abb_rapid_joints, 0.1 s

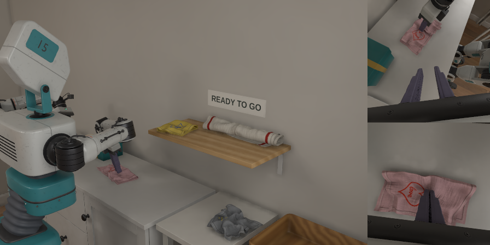R joints 90 -15 -102 62 -99 78 86, 495 134 61, 24 -3 -97, -12 -99 0, 2. L joints 77 87 -66 102 -59 88 -37, 388 357 206, 6 -53 -85, -82 -51 26, 30. Torso joints 306. Base. Camera -529 -1360 839, 68 68 -29, 71 -71 -1
T_ROB_R: MoveAbsJ [89.9,-15.0,-102.1,62.2,-98.8,77.9,86.2], vmax, fine, tool0;
T_ROB_R: g_MoveTo 2.2;
T_ROB_L: MoveAbsJ [76.9,87.4,-66.3,102.5,-58.7,88.0,-36.8], vmax, fine, tool0;
T_ROB_L: g_MoveTo 29.9;
Set_torso [305.7];
Set_base [0.0,0.0,0.0];

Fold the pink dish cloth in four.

T_ROB_R: MoveAbsJ [91.3,-14.8,-101.1,62.5,-97.9,79.1,85.9], vmax, fine, tool0;
T_ROB_R: g_MoveTo 0.0;
Set_base [0.0,-0.1,0.0];
